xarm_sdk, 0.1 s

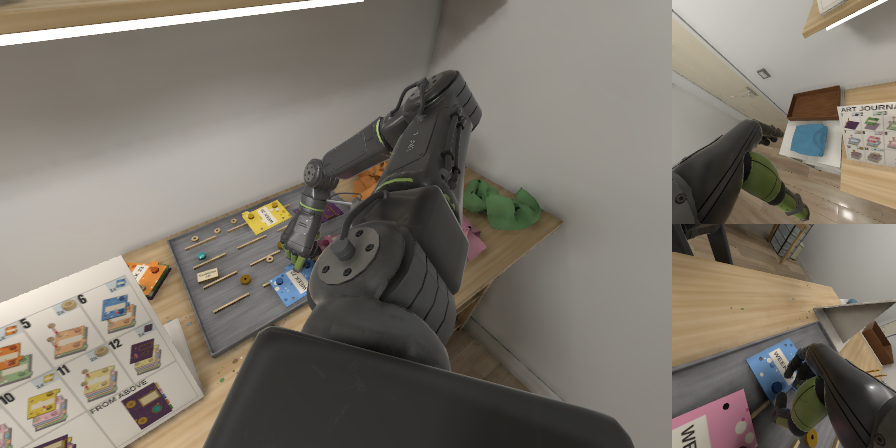R 232 -506 32, 8 -7 -99, 18 98 -6, 11, tips 18 28 106, 18 66 108, 7 43 74, -10 40 66, -21 39 59. L 497 221 524, 0 0 -100, -100 0 0, 96, tips 15 12 123, 21 -106 124, 4 -106 125, -13 -107 122, -28 -104 102. Base. Head -75 45. Camera 42 -80 619, 18 -69 -70, -97 -26 0
right.set_servo_cartesian([232.1, -505.5, 31.7, -176.6, 5.1, 169.8])
right.set_gripper_position(97)
right.move_thumb(17.6, 28.4, 106.1)
right.move_index(17.8, 65.7, 107.8)
right.move_middle(6.6, 43.1, 73.7)
right.move_ring(-9.9, 39.9, 65.8)
right.move_little(-21.5, 38.9, 59.4)
left.set_servo_cartesian([497.0, 221.2, 524.4, 179.9, 0.0, -90.0])
left.set_gripper_position(850)
left.move_thumb(15.0, 12.0, 123.1)
left.move_index(21.1, -105.6, 124.2)
left.move_middle(4.0, -106.2, 125.3)
left.move_ring(-12.5, -106.9, 121.5)
left.move_little(-28.1, -104.4, 102.2)
base.move(0.0, 0.0, 0.0)
head.move(-75.0, 44.7)

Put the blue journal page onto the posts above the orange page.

right.set_servo_cartesian([232.7, -505.5, 18.3, -176.6, 5.1, 169.8])
right.move_thumb(17.6, 28.6, 106.1)
right.move_index(17.8, 65.5, 107.0)
right.move_middle(6.6, 43.1, 73.1)
right.move_ring(-10.0, 39.8, 65.8)
right.move_little(-21.2, 38.9, 59.5)
left.set_servo_cartesian([497.3, 220.8, 524.3, 180.0, 0.0, -90.0])
base.move(0.0, -0.1, 0.0)
